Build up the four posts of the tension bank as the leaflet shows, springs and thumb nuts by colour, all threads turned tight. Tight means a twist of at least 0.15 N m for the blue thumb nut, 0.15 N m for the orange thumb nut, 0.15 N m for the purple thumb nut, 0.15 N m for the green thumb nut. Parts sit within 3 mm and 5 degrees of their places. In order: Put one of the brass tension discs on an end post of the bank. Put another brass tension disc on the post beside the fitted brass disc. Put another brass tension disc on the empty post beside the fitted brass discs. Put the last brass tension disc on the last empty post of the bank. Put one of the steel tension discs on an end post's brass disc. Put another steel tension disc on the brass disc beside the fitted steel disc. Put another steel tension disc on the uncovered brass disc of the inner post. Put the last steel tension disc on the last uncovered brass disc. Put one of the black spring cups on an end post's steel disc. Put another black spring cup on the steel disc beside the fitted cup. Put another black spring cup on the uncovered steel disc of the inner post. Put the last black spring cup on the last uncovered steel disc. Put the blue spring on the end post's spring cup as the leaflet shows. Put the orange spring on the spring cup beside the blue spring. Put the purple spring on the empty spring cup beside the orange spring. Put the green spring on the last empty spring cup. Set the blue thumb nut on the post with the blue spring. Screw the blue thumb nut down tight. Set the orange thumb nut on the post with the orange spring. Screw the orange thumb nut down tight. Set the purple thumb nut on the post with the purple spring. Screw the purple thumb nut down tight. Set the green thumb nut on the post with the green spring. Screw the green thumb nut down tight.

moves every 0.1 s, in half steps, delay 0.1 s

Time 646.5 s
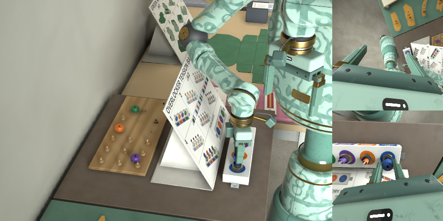C532 R549755585500600500482500402029e518684649 L561657505500600500433500575110e627598475

R502498498500624500500
R502498498500624500500
R502498498500624500500e543524521
R502498498500624500500
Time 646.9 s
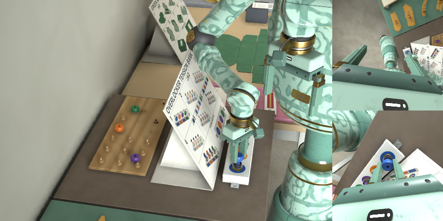C532 R549756585500600500418500443029e523687652 L561657506500600500433500575110e627598475

R502498498500624500500
R502498498500624502500
R502498498500624502500
R502498498498624500500
